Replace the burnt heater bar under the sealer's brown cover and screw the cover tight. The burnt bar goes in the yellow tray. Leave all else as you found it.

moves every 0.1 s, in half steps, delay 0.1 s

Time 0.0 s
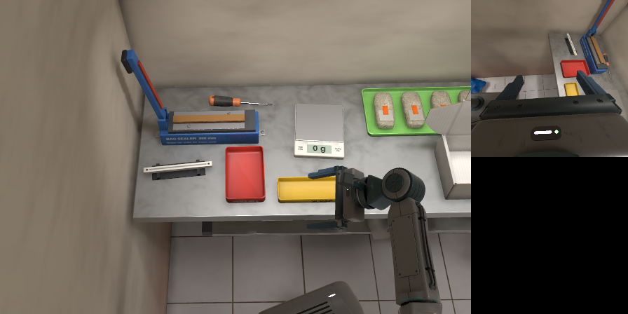C557 R534793411425563520506477597110e577775313

hold
R500498500
R500492500e500492500
R500482500e500482500
R500474500e500472500
R500466500e500464500
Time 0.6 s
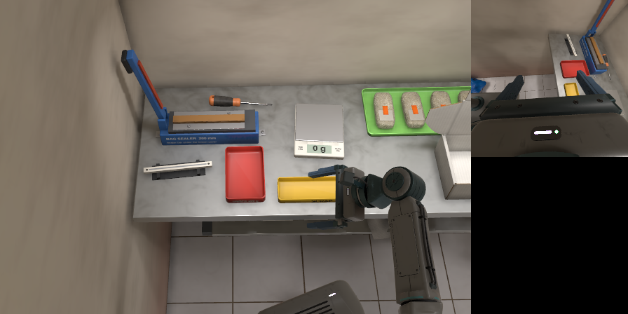C557 R534791411425563520506477597110e577773313

R500458500e500458500
R500450500e500456500
R500444500e499456502
R500450500e499456502
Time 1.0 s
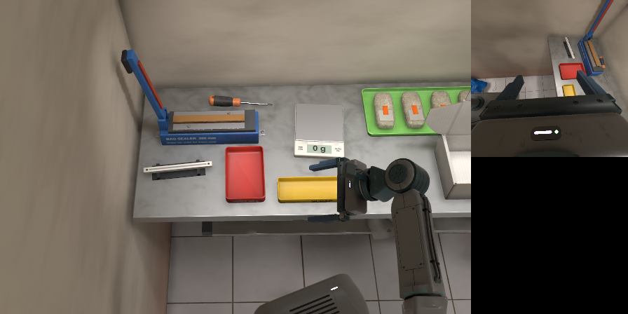C557 R534783411425563520506476597110e577765313

R502456501e500456500
R502456501e500456500
R500458500e500456500
R500458500e500456500
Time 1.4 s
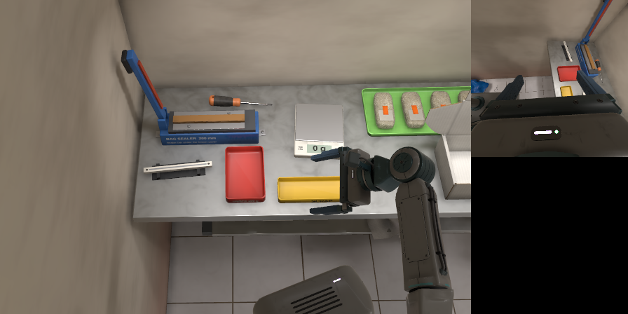C557 R534772411425563520506476597110e577756313

R500456500e500456500
R500456500e500456500
R500456500e500456500
R500458500e500456500
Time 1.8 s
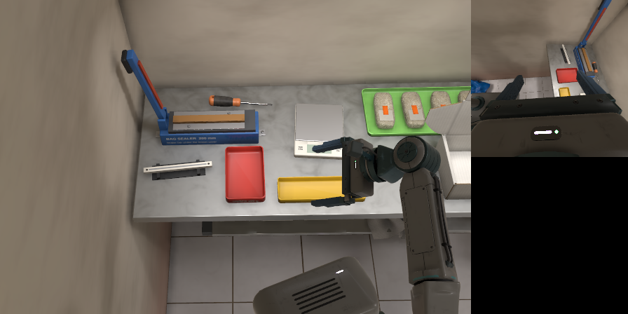C557 R534765411425563520506476597110e577747313

R500456500e500456500
R500458500e500456500
R500454500e500456500
R500456500e500456500
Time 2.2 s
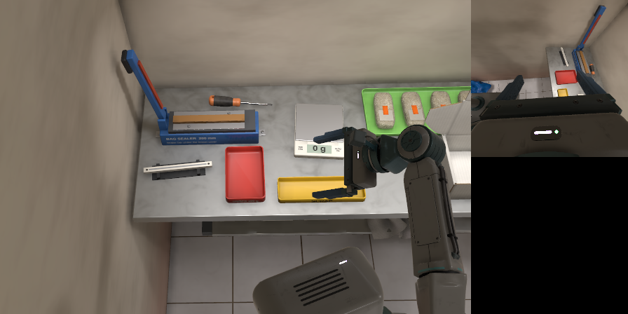C557 R534754411425563520506477597110e577738313

R500456500e500456500
R500460500e500456500
R500458500e500456500
R500456500e500456500
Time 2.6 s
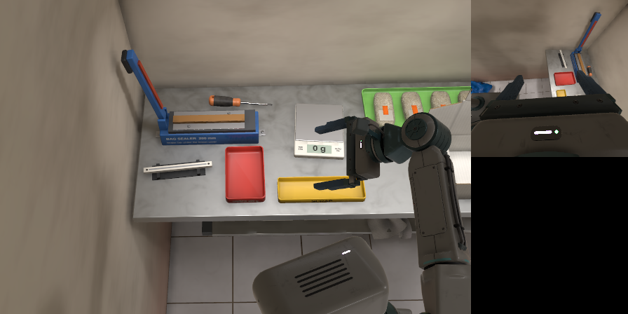C557 R534746411425563520506477597110e577729313

R500456500e500456500
R500454500e500456500
R500454500e500456500
R500456500e500456500
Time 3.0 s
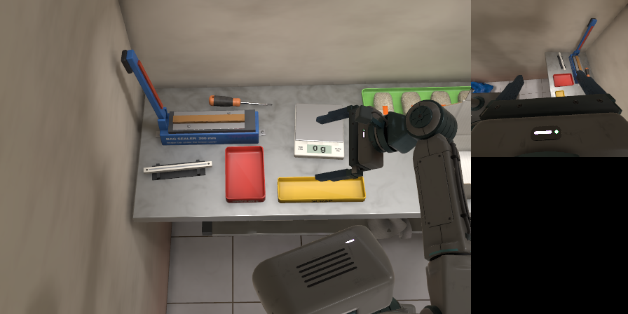C557 R534738411425563520506477597110e577719313

R500458500e500456500
R500456500e500456500
R502456501e500456500
R502460501e501456498
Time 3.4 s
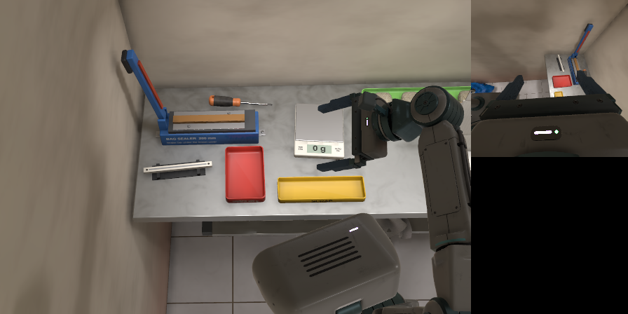C557 R534727411425563520506477597110e577710313

R500468500e501456496
R500478500e501468496
R500486500e501484498
R500494500
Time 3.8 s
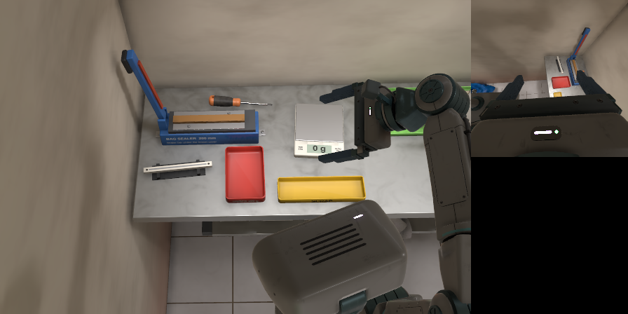C557 R534720411425563520506476597110e577702313

hold
hold
hold
B498500502
B491500512
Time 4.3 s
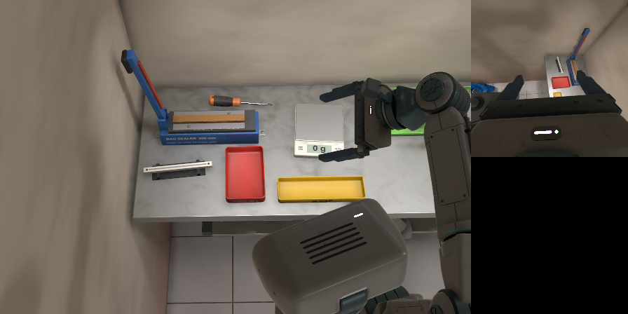C557 R534720411425563520506477597110e577701313

B479499529
B466498548
R498498490 B456498562
B450497567
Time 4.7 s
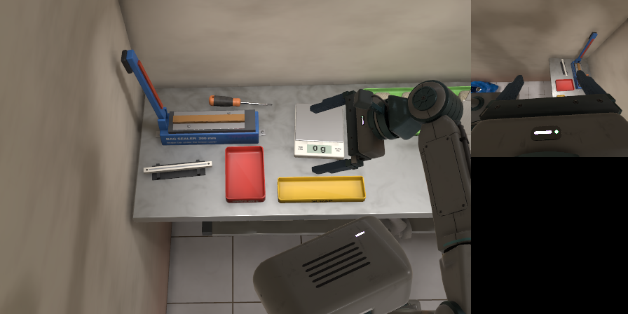C557 R528720402424563515499477597110e578701306

B449497570
B452497567
B459498556
B469498541
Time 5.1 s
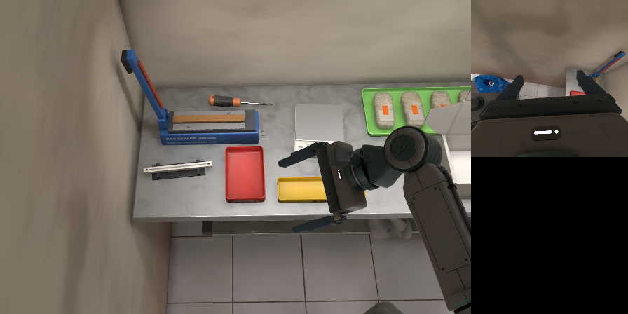C557 R515720371423563500480476595110e583701288

R501500506 B482499523
B494499510
R500500508 B500500508
R500500506 B502500519
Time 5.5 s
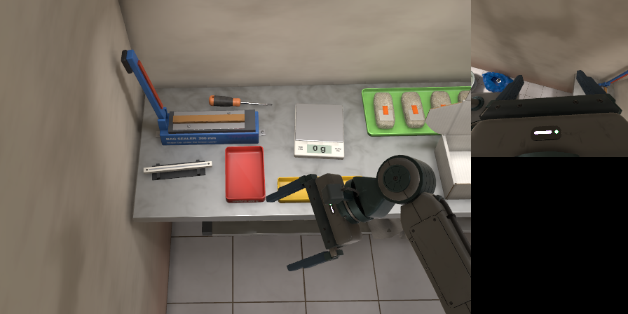C557 R512720357423563493473476593110e587701280

B501500535
R498498496 B500499548
R499500499 B499500558
B499500565
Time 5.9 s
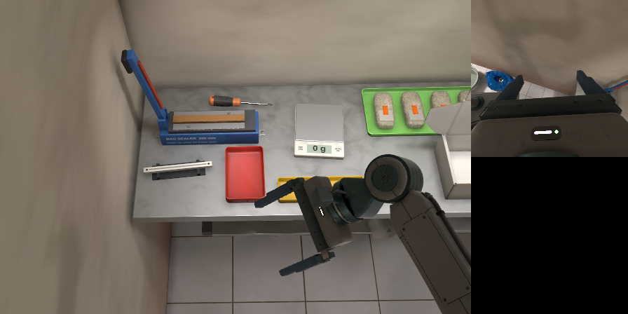C557 R506720353424563487465477591110e587701282

B500500571
B500500577
B500500581
R499500498 B500500584
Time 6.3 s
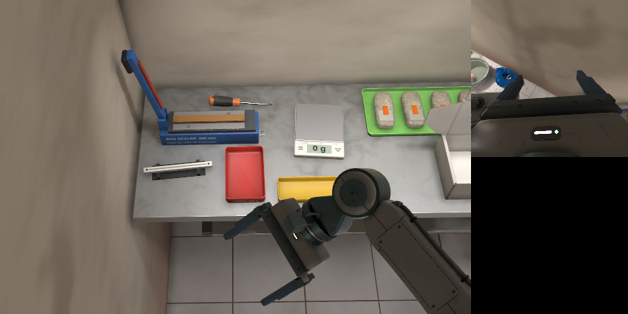C557 R496720339428563472448476582110e589701285

B500500583
B500499581
B500499577
B501499572
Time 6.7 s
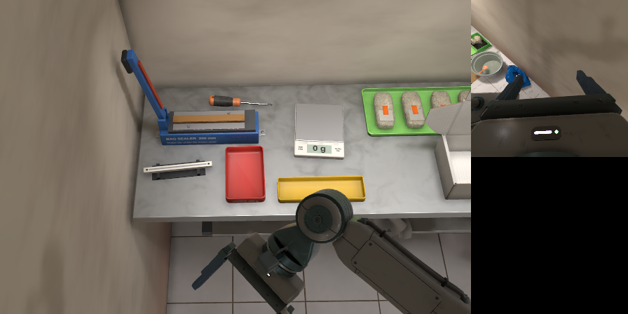C557 R487720319436563456430477568110e591701289

B501499565
B500499556
R500498502 B500499545
B500499533
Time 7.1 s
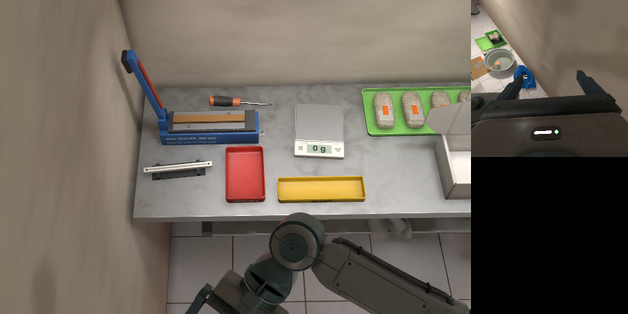C557 R483720303446563445418477553110e591701293

R500500502 B500499521
hold
R502500502 B503499497
B507499487
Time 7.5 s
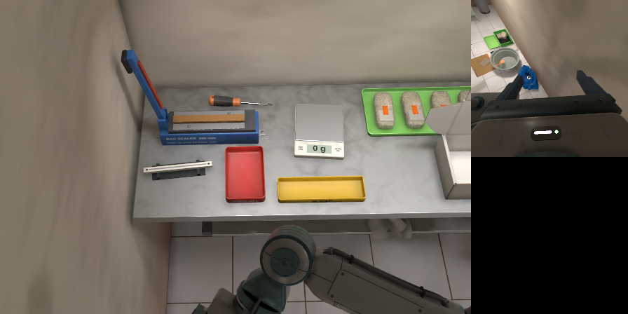C557 R483720296450563441415477547110e591701294

B513499477
B519499469
R498500502 B525499462
B529498455
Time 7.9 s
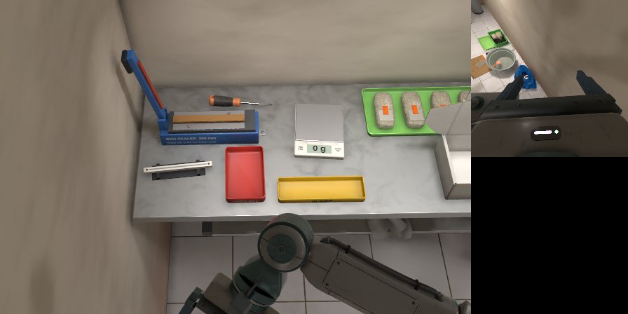C557 R480720305446563444418476553110e587701295

B533498448
B537498440
B541498435
B544497427
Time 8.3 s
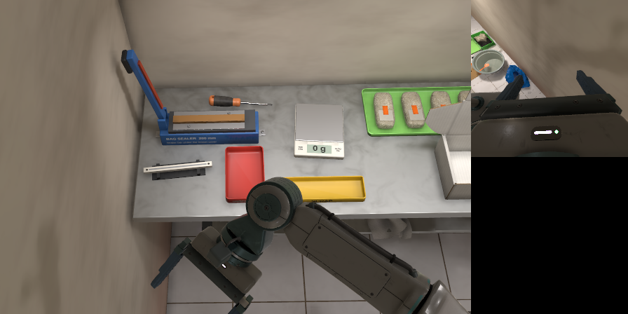C557 R471720326438563453427476565110e576701301

B546497421
B548496418
B549496417
R501500502 B550496415
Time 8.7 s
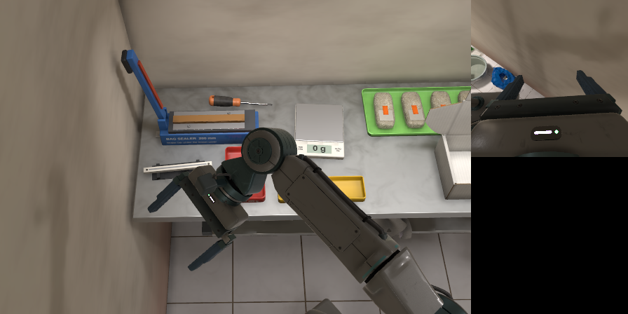C557 R466720359429563468443476579110e562701310

B550496416
B549496417
B547496420
B545496424
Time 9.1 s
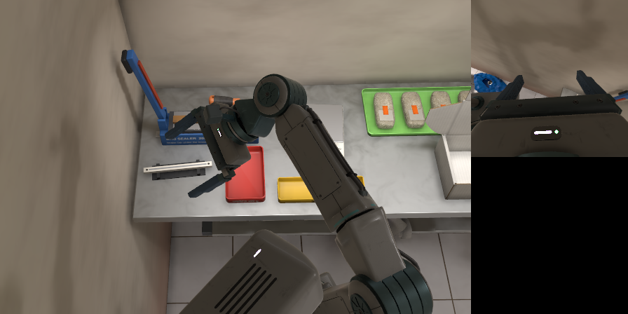C557 R468720395424563487465477591110e549701325

B542496429
B539497436
B535497444
B530498452
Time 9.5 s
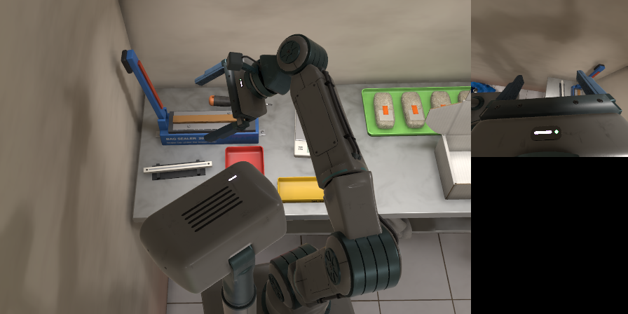C557 R478720426423563503485477596110e542701339

B525498459
B521499469
B516499477
R498500499 B510499487
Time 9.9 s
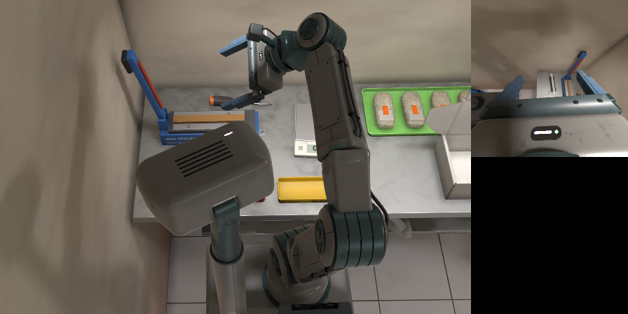C557 R487720443424563514498477597110e539701348

B504499494
hold
hold
hold
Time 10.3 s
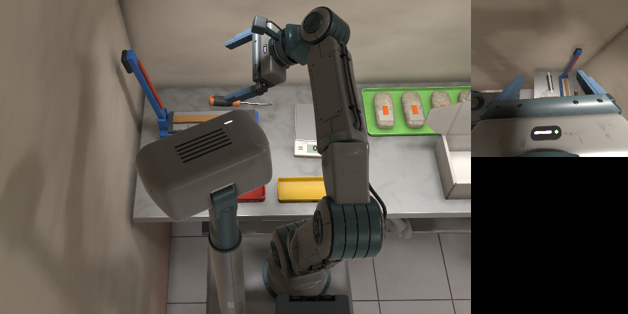C557 R488720446424563515500477597110e538701351

hold
R495532520499480493460 B500500500
R487566540497458488460
R482592560495444482460
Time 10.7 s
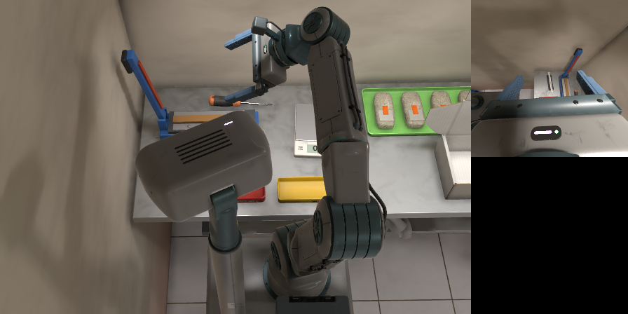C557 R488721447425565512495476597108e538700354

R483596563498440481468
R486596558501438480500
R487596560503438479500
R488598563505438480500
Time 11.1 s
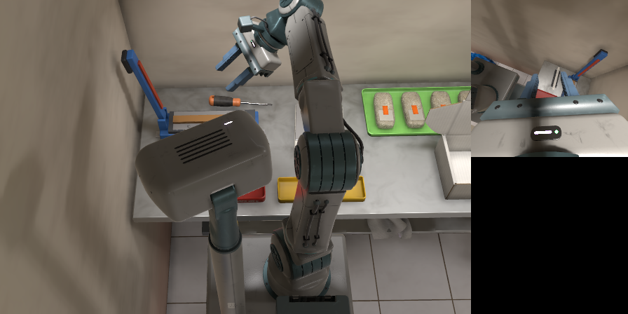C557 R485741459435574481453482586045e530696382

R488596563509438482500
R489596564510438483500
R490596566512438484500
R491596569514436485500
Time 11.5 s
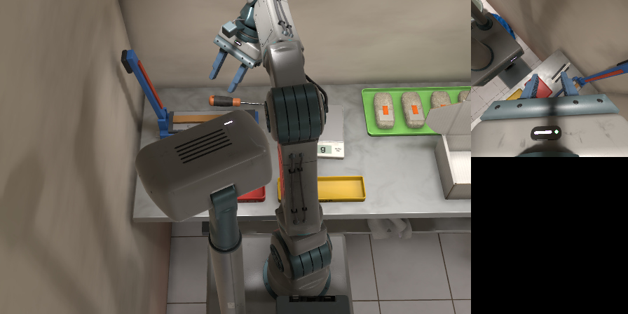C557 R483761472459582460418487556045e518700408

R491594569516436485500
R489594570519436489500
R488594572520438490500
R489594574520438492500
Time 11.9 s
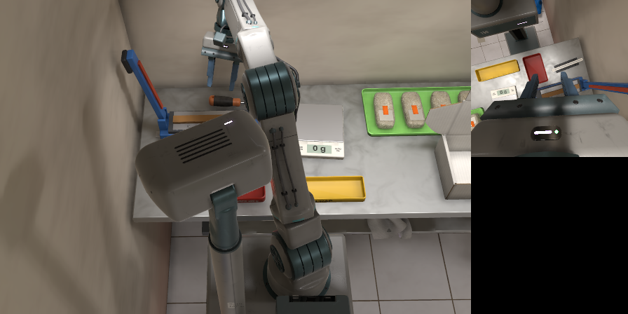C557 R481778484484588456402491518045e508710427

R489594574520436494500
R486594575521436497500
R486594575522436500500
R485592577521434503500
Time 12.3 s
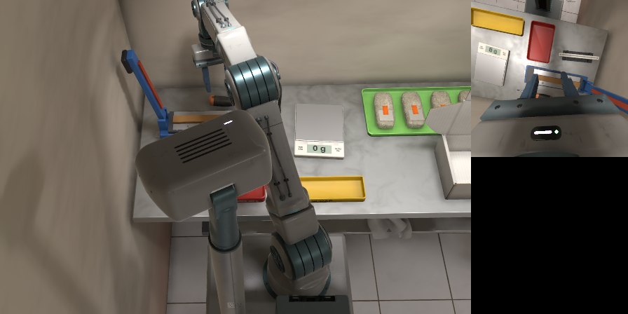C557 R478800501508594468406497466045e501720439

R484592579522434506500
R482592580521434508500
R481592577521434508500
R478592578519434511500
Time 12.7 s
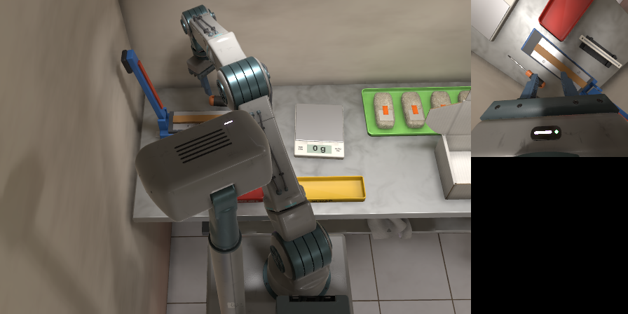C557 R475818515516598485427501431045e496731448

R479590576518436513500
R481586573515440514500
R481576564513444515500
R486556549510458511500
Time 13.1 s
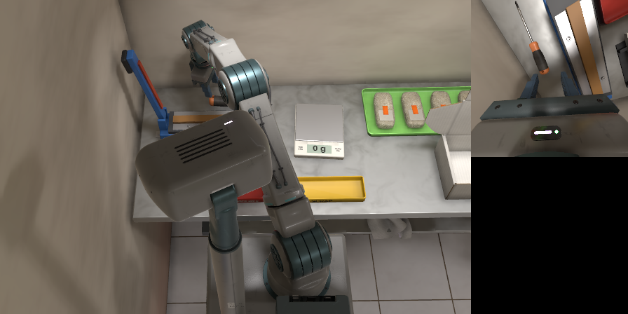C557 R471837531511599503466506406045e497742457

R492536531507472508500
R494516517505486504500
R498508508503494504500
R498502504501498503500
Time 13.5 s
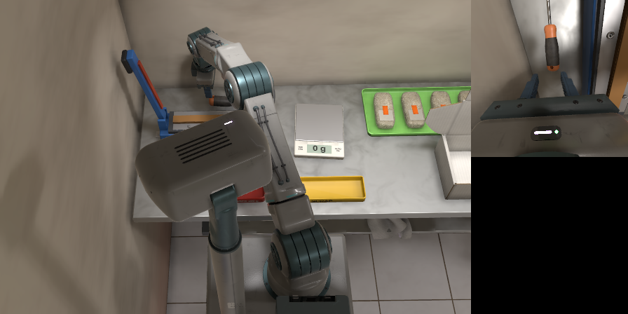C557 R468848540502599510493510401045e500749462

hold
hold
hold
R513520495
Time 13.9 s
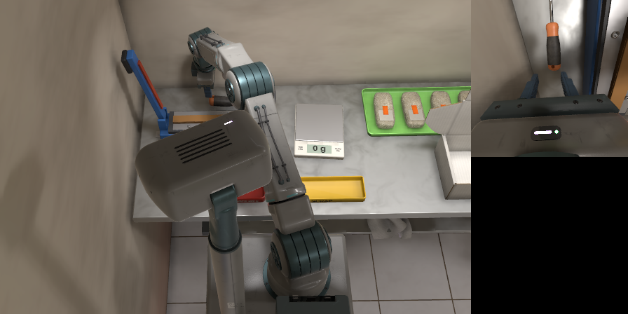C557 R468848540500599510494510401045e500749462

R522540491
R525554490
R519552493
R512546494
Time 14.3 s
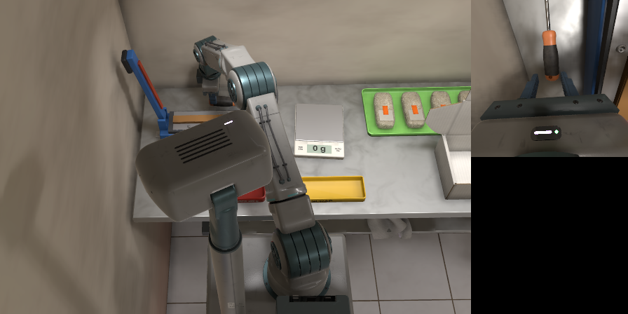C557 R471857538500599510494510401045e501751463

R505536498
R503526499
R502516501
R500508500
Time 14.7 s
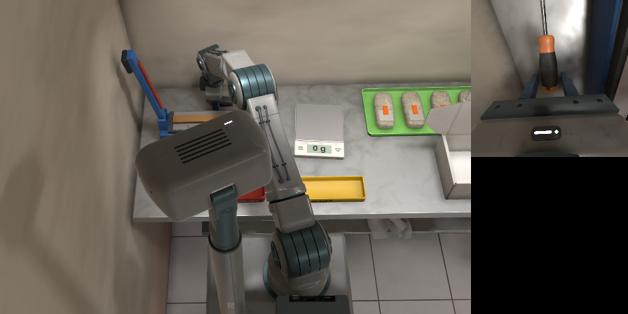C557 R473864538500599510494510401045e501754465

hold
hold
R500502500
R498498499500500500460
R498498499500500500460
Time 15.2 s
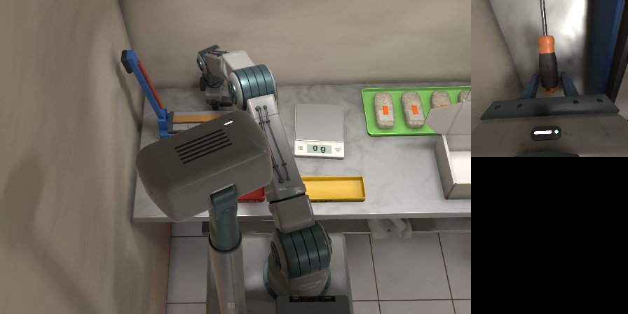C557 R473864538500599510494510401045e501755465

R500498500500500500463
hold
R500496500
R498478499501500503500
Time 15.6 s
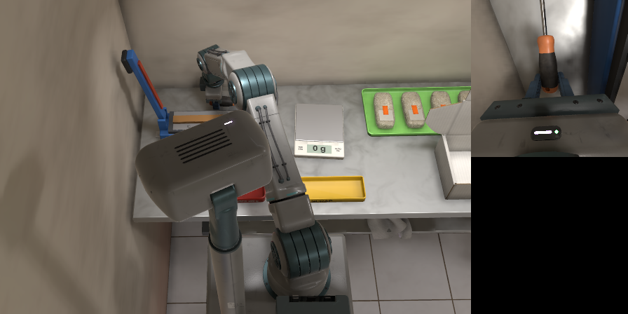C557 R473864538500599510494510401033e501755465

R498458499501500507500
R500434500499498520500
R498422499499496535500
R497408496500494555500
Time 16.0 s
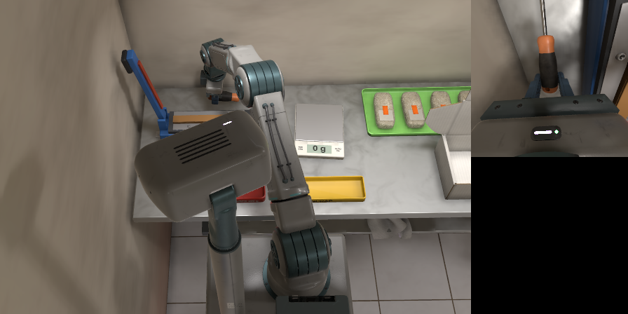C557 R472854538491599510494510401033e506749464

R499396493499494571500e648460491
R503388493500494580500
R509386491501492582500
R517386488500494584500
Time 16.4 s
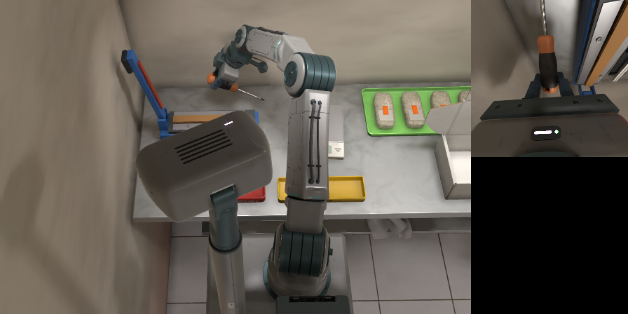C557 R471833537445583509493507400033e533741462

R527388486500494584500
R536408484501496587500
R544436483500496589500
R545476484500498584500
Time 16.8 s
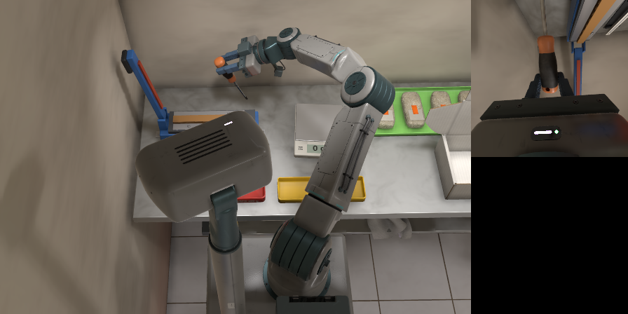C557 R477812534408538507494503400033e567752459

R539512488500498573500
R524540492500498551500
R511550496501500531500
R503544499500500513500
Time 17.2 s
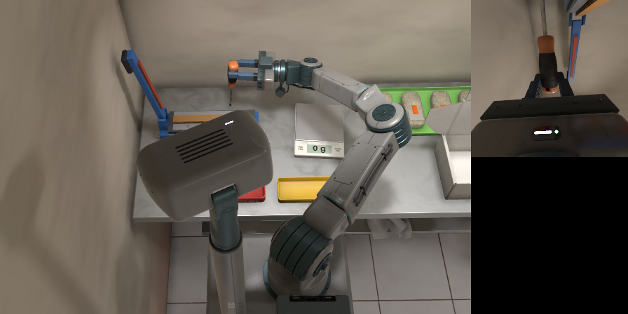C557 R484815532400495505495500400033e584783457

R501534498
R500520500
R498522499
R496522503497500496500
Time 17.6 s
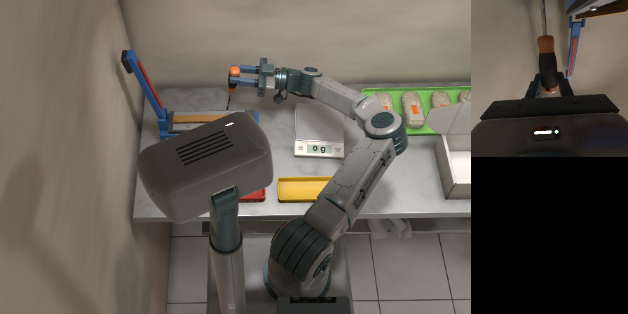C557 R484819531401489506494501400033e584792458

hold
hold
R493522501
R494522499498500495506
R493518501499500488500
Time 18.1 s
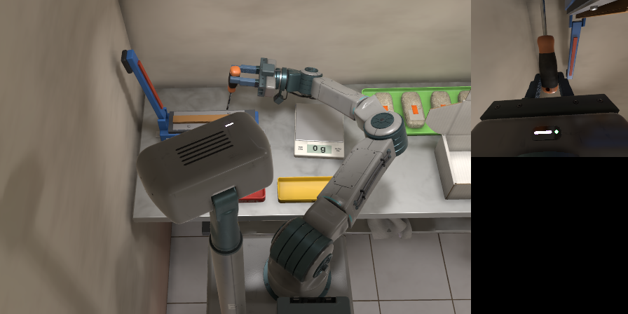C557 R485819531401489506494501400033e584793458

R493516501498500481500
R495516502497500465500
R500516500496500452500
R502516501495500440500
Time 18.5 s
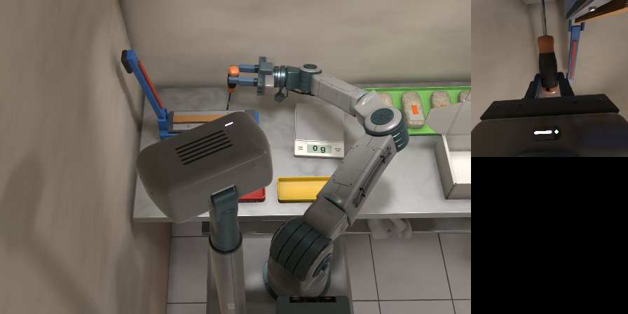C557 R484819531400499505495500400034e583786458

R499518502495500436500
R501518503496502434500
R502518501498502435500
R504518502499502433500
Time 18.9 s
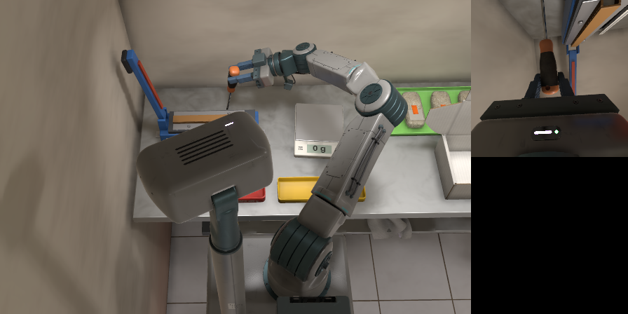C557 R484821531408539504495499400034e574760458

R504516502497500432500
R505514503497502432500
R505512503498502435500
R506512501498502435500
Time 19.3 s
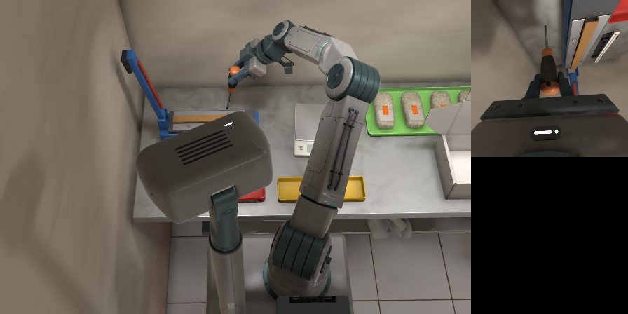C557 R485823531435576502495499400033e553739457

R506510501499500437500
R505508498497500445500
R504504500497502456500
R504504500498502472500
